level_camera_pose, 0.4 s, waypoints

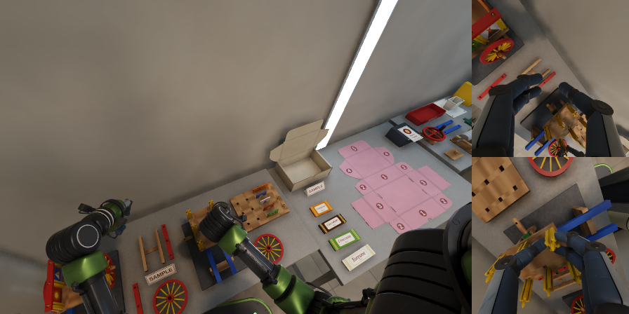R -46 798 289, 2 100 -3, -1 -3 -100, 9, tips 0 -13 145, 12 14 147, -12 11 145. L -364 672 277, -19 94 29, 34 -22 91, 26, tips 0 22 145, 12 -20 146, -12 -21 146. Base. Head -10 51. Camera 1793, 0 78 62, 100 0 0
R489699322502600497499497400009t500500500i500500500m500500500 L409668319481594529534478591026t500500500i500500500m500500500 B500500500 E500500

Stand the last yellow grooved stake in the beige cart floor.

R489702322502600497499497400000t500504499i500493497 L409668319481594530534478591025m500501500
